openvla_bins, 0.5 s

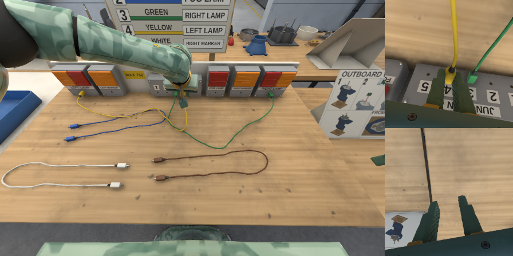R 468 74 322, -2 48 88, -98 17 -12, 30. L -31 -143 554, 5 12 99, -99 -9 7, 13. Base. Head 0 53. Camera 428, 0 -60 -80

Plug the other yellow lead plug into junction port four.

128 128 128 128 128 128 69 127 134 144 129 117 112 0 128 128 128 128 128
